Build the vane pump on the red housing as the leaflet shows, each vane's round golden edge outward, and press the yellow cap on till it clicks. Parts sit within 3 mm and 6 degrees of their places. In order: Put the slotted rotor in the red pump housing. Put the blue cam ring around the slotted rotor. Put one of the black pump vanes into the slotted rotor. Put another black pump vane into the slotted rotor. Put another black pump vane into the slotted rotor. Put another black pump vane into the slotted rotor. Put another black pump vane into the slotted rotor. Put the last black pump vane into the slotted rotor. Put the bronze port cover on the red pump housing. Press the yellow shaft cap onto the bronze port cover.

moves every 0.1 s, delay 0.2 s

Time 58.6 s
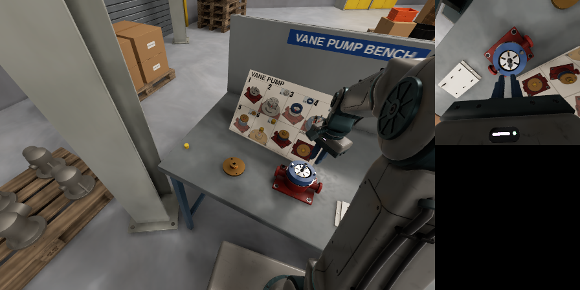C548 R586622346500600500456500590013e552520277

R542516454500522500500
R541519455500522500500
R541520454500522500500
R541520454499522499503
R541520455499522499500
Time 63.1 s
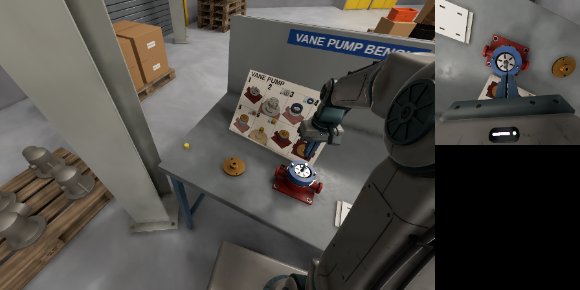C548 R577620351501600499400501503003e553520277

R501512500
hold
R500500499
hold
hold
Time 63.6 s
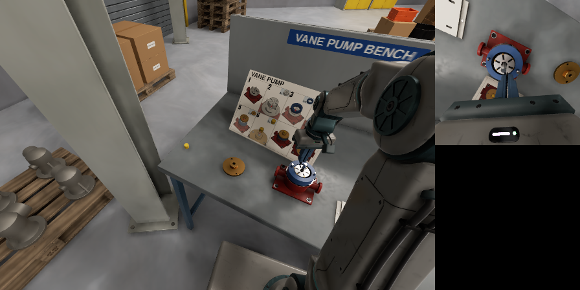C548 R576628352500600500400500498003e553522282

hold
R504504500
R506509500
R505511500
R502509500
R500507500
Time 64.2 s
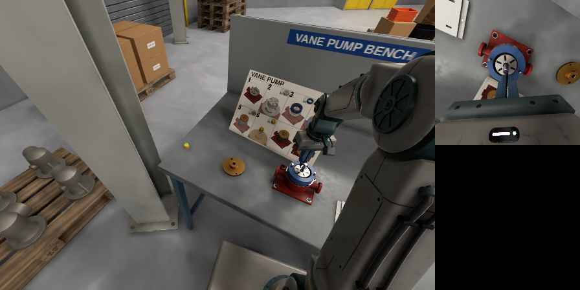C548 R577630352500600500400500499003e554522283

R500507500
R500510500
R500512499e498503508
R500508499
hold
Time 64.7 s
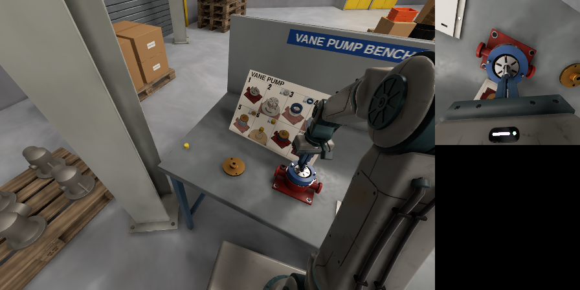C548 R578635352500600500400500499003e555524286

hold
hold
R500500501500500500514
R500500500500500500510
R500500500
hold
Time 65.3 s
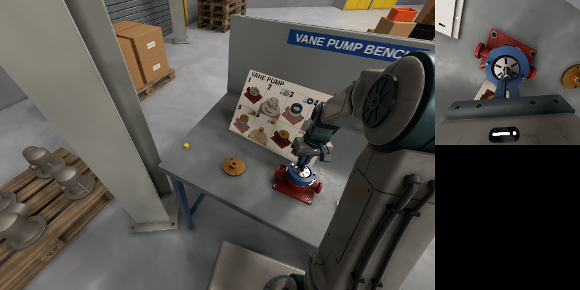C548 R578636352500600500400500499017e554524287

R500499500
R500492500
R500482500
R499468500
R494462502500500500511
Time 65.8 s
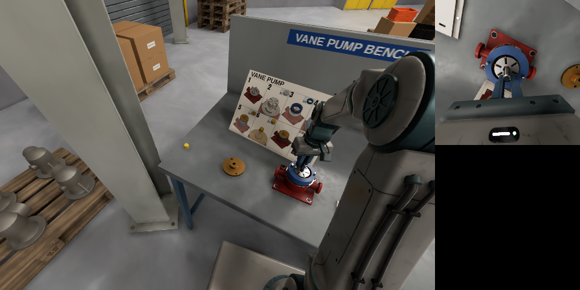C548 R578635352500600500400500499013e554524286

R474472507
R452489512500500500518
R441504515
R440513515499500500509
R441520514
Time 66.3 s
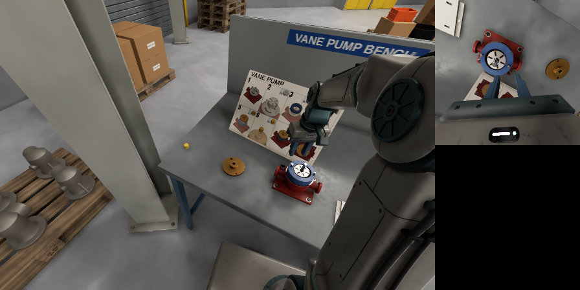C548 R567621355500600501400500499033e550521279

R442524514500500500509
R442525514
R444526514501499500507
R450529512
R458531510500500501500
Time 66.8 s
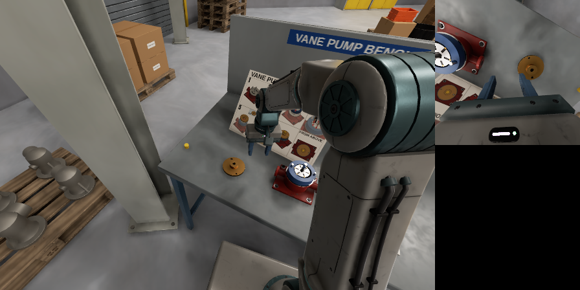C548 R535632363501600499400501499051e541525290

R475528506
R490521502
R499511499
R501504500501500500503
hold
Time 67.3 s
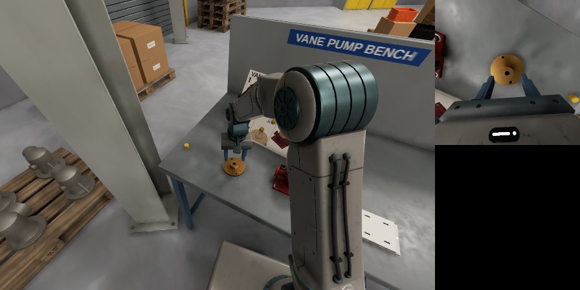C548 R517646367500600499400500498058e533532301

hold
R500499500
hold
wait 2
R501508501
R501515501
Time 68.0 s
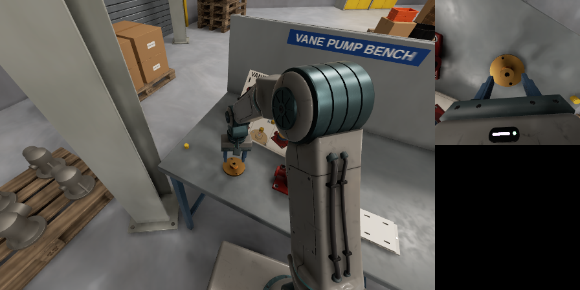C548 R517647367500600500400500498061e533533301

R501519501
R501518500
R501511500
R500504500500500500461
hold
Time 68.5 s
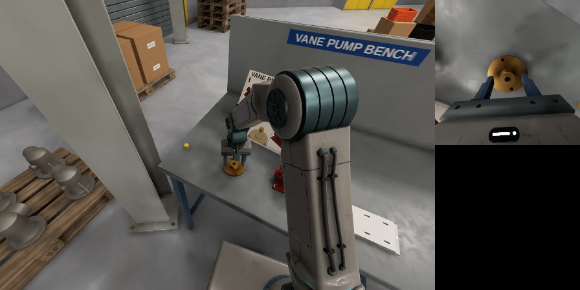C548 R518655367500600500400500498061e532536305

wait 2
R500498500
R500491500500499500500
R501480500500497500500
R504461499500491500500
R510445497500486501500
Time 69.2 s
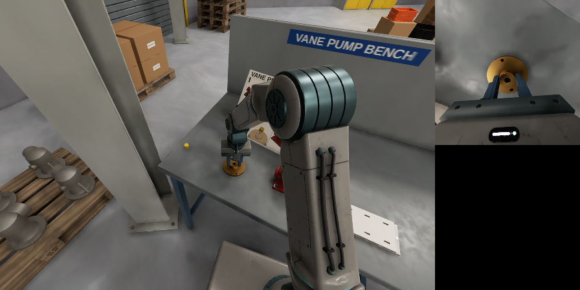C548 R517655367500600500400500498035e532536305

R523443493500483501500
R538450487500481500500
R548458484500481500500
R552463483500481500500
R555469481500481500500
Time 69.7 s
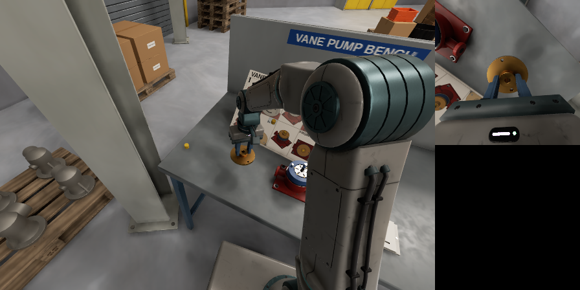C548 R527631364500600500404500473035e541526291

R557473480500481500500
R560480480500481500500
R561487480500482499500
R558496480500482499500
R551503481500484500500
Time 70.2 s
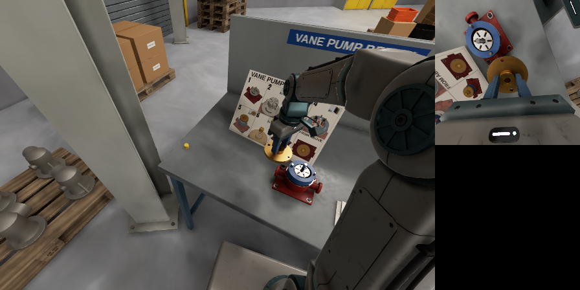C548 R556616354499600500419499441035e550520276

R532511489500489500500
R513515496500494500500
R501510499
hold
hold
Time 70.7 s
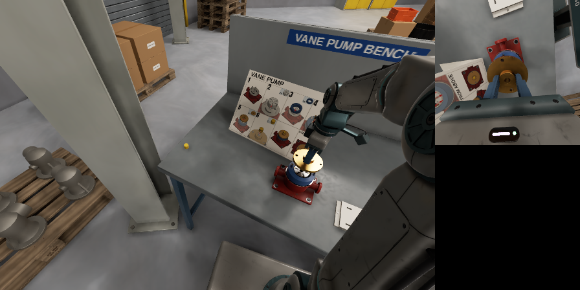C548 R578620347500600500436500423035e554520273

hold
hold
R500501500500499500500
R500504501
R500507501
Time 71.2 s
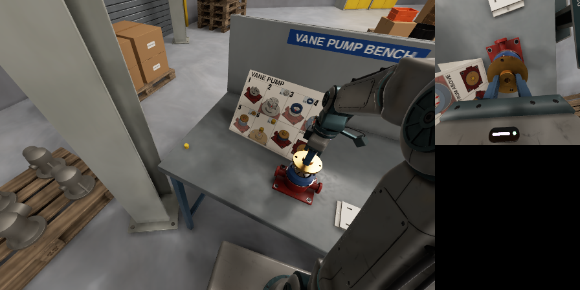C548 R577621347500600500436500423035e554520274

R499508500
R499514499
R499521499
R500524499
R501524498
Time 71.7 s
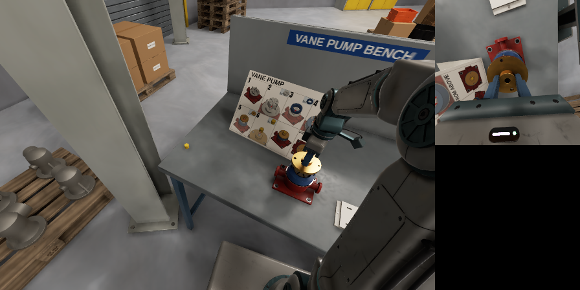C548 R577624348500600501437501423035e555520276

R501528498
R501532498e501506515
R501500503500500500500 B500500500
hold
hold
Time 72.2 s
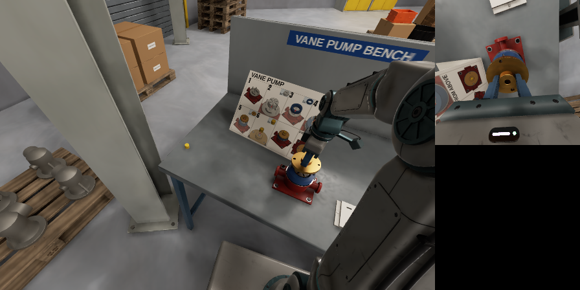C548 R578624349500600500437500422035e555520278

R501500502
hold
hold
R501499501501501501500
R501496501503503503500
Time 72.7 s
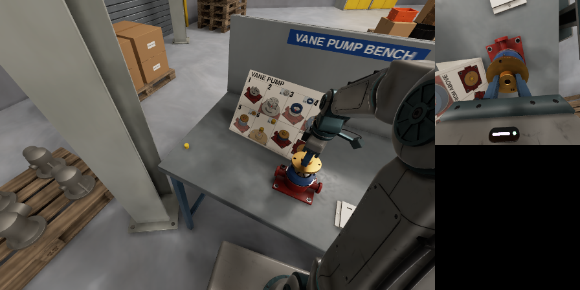C548 R577624348500600500437500422035e554520276

R501495499504504505500
R501495497504504505500
R501496497503503503500
hold
hold
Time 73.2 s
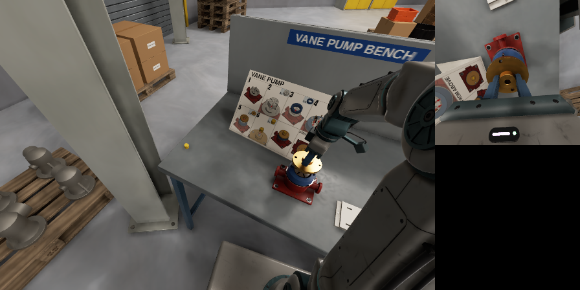C548 R578623348493600506433500426035e555520274

hold
hold
R499498498
R498499497500501501500
hold
hold
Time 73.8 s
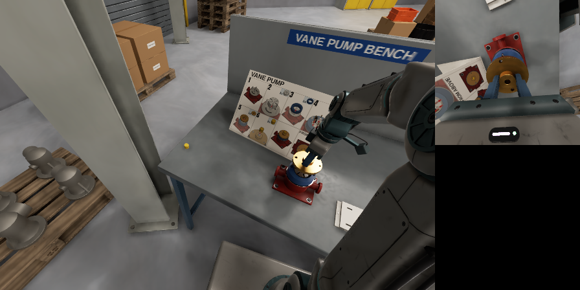C548 R577623347493600507432500427035e555519273

R500498500
R500500500
R500501500
R500501499
R500501499
R500501499
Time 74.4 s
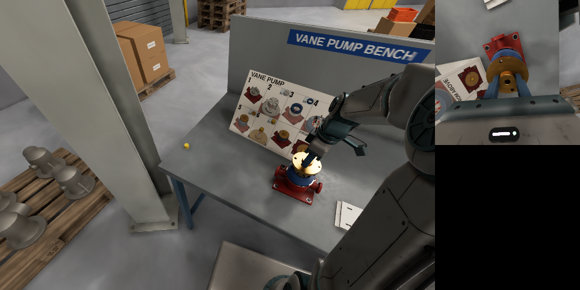C548 R577624347492599507432500427035e555520273

hold
hold
hold
R499504500
R499510500
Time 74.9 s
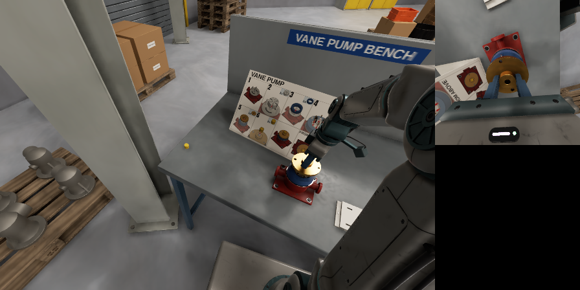C548 R577625347493599507432500427035e555520274

R499511499
R499508499
R499507499
R499506499
R499507499
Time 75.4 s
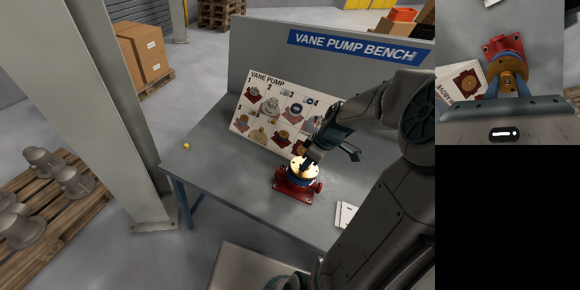C548 R577630347493600507432500427035e556520276

R499506499
R499503499
hold
hold
R499501499500500501514
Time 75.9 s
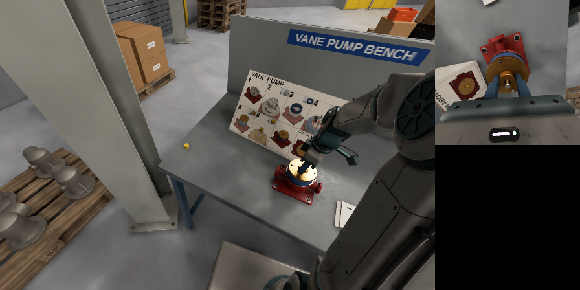C548 R577634347493600507432500427035e557521278

hold
hold
hold
R500497500
R500490500
R499478501
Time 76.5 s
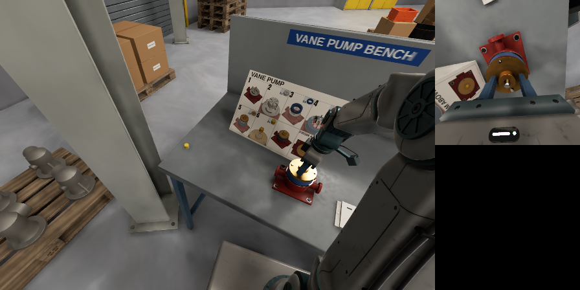C548 R577634347492599507432500427049e557521279

R496466501
R483469507499500499500
R463484516
R448498524499500499500
R444505524
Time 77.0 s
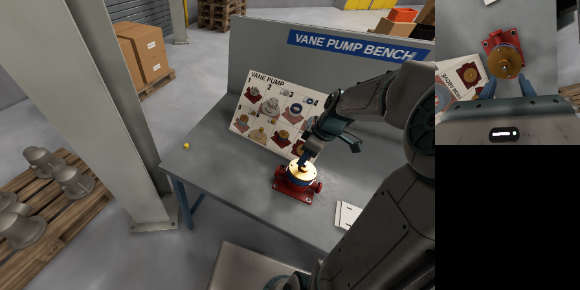C548 R572621349493600507432500427049e554519273

R445508523499500499500
R446510524
R446512524499500499497
R446512523
R445511523
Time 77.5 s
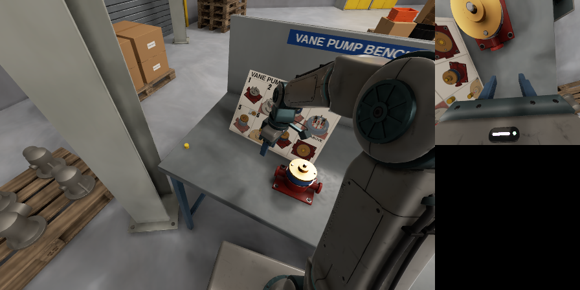C548 R543625362495600505431500427049e549522282

R446511524500500500500
R446512524499499499500
R446512523
R446512523500500499500
R447511523
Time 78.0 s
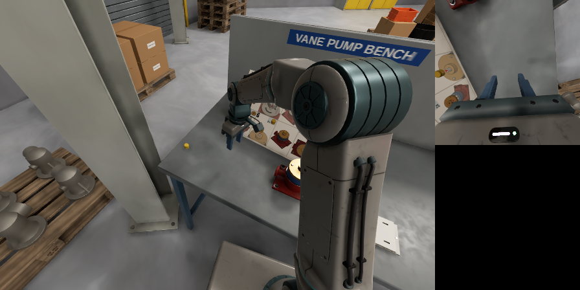C548 R513631375497600503432500427046e539530297

R446511524499500500500
R446512524499500500500
R446512524500500499500
R446512523500500499500
R450515522
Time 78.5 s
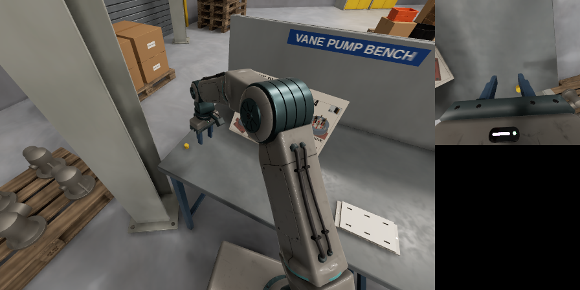C548 R484637387498600501432499427046e524544313

R456521519500500500500
R469522514500500500500
R485520507
R497514502500500500500
hold
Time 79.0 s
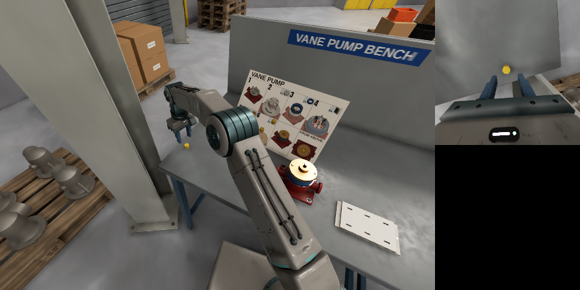C548 R462647396500600500432500427046e508567324

hold
hold
R501500500
hold
R502502499
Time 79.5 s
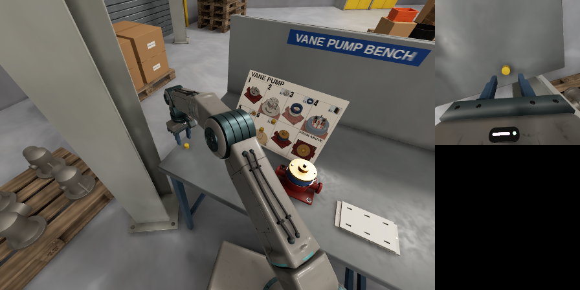C548 R461649397500600500432500427046e507569325

R503505499
R504510499
R505516498
R504518498
R502514499
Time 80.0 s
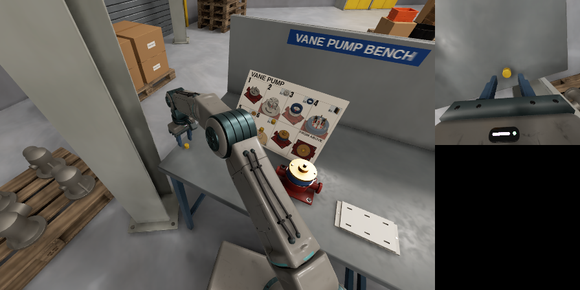C548 R463653396500600500432500427046e507569325

R501508500
R500503500
R500500500500500500463
hold
hold
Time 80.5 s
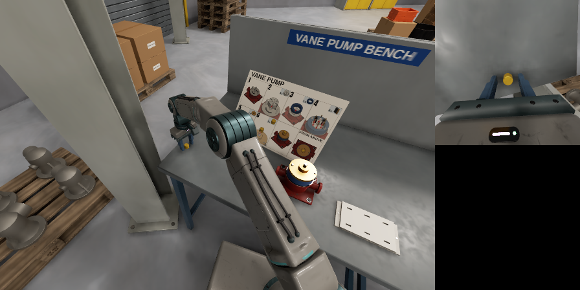C548 R463658396500600500432500427046e507571326

hold
R500496500
R500489500
R502475499
R505461498
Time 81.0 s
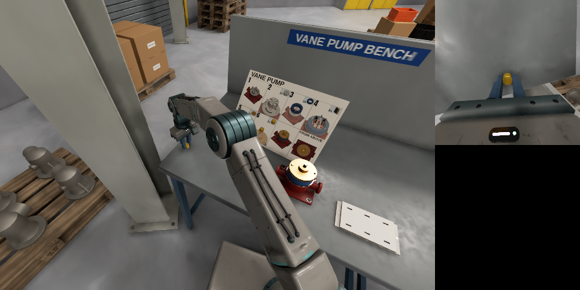C548 R463657396500600500432500427020e508570326

R515455493
R530460487
R543470481
R551480478
R553486476
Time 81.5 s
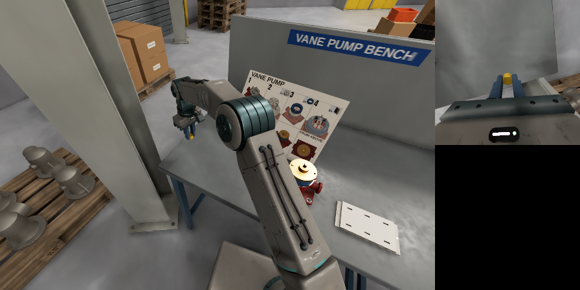C548 R473637392500600500432500427020e513557320

R554488476
R554488476
R554488477
R554488477
R554488476
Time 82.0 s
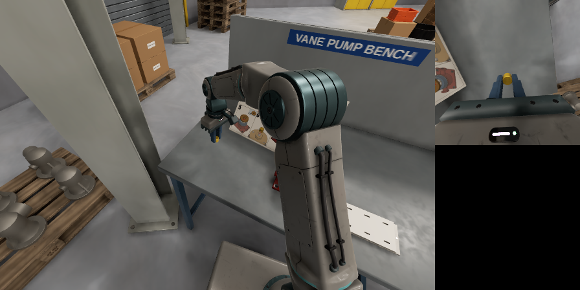C548 R501630380499600500432500427020e530537307

R554488476
R554488477
R554488477
R555488477
R555488476
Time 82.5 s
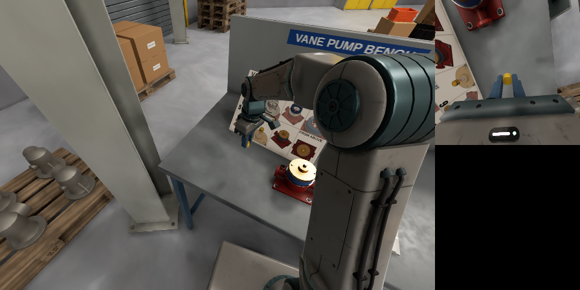C548 R530624367499600500432500427020e543526292

R554489476
R554491477
R555493477
R553498478
R548504479
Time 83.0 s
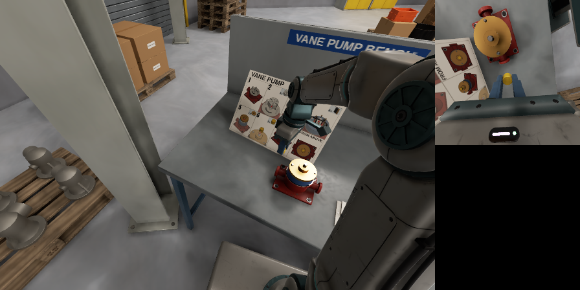C548 R560618355499600500432500427020e551521278

R534510485
R517515492
R504513498
R500507500
hold
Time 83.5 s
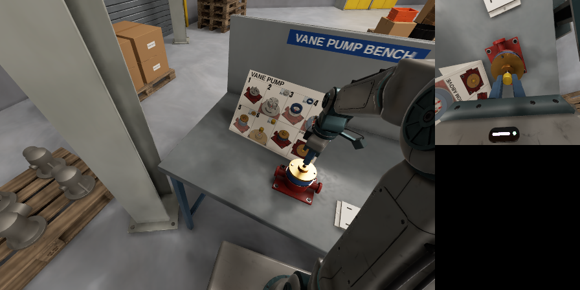C548 R578623347500600500432500427020e555520274

hold
hold
R499502501
R499504501
R500505501
R500505500
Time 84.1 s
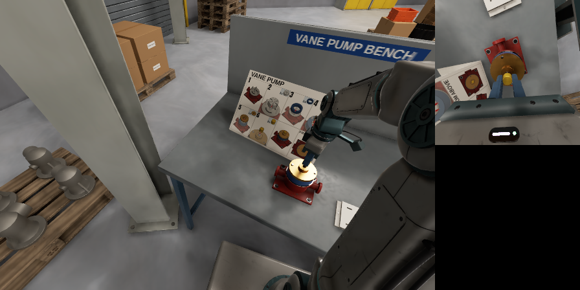C548 R577624347500600500432500427020e555520276

R500506499
R500508499
R500511500
R500509500
R499507500
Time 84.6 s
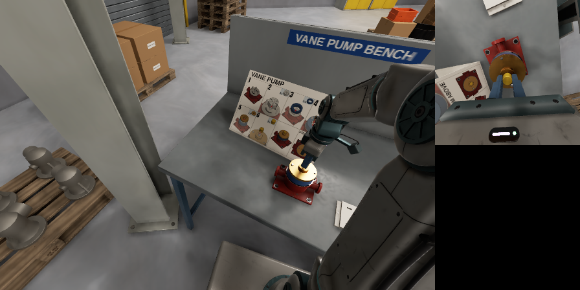C548 R578628347500600500432500427020e556521277

R499509500
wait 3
R500507500
R500504500
R500501500
R499499500
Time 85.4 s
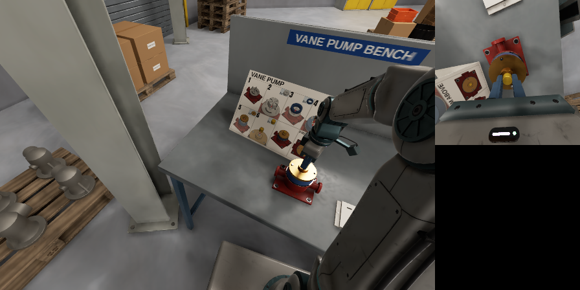C548 R578629347500600500432500427020e556521278

hold
hold
hold
R499499500500500500516
hold
R500499500
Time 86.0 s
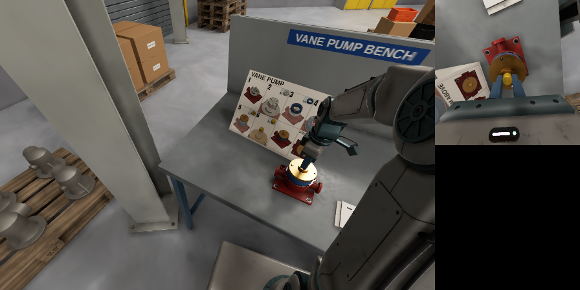C548 R577629347500600500432500427023e556521278

hold
R501495500
R500487500
R499473497500500500517
R498458492
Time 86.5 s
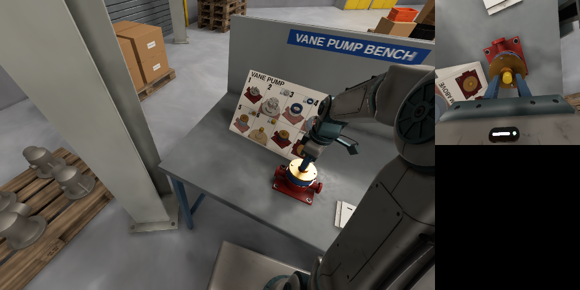C548 R577627347500600500432500427036e556521277

R494453481500500500528
R489459466
R488471463500500500507
R491483471
R495493483
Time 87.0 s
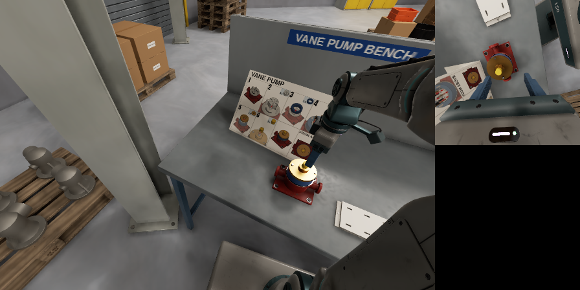C548 R574606337500600501432501427080e550517261

hold
hold
hold
R500500500
hold
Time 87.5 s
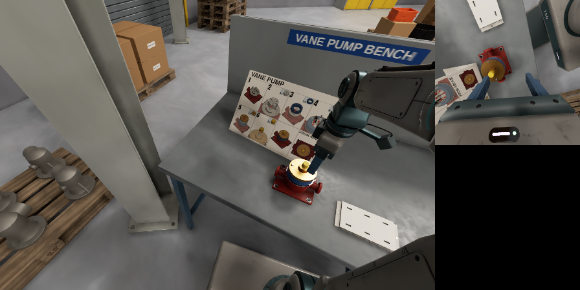C548 R572603330500600501432500427080e547516251

hold
hold
hold
hold
hold
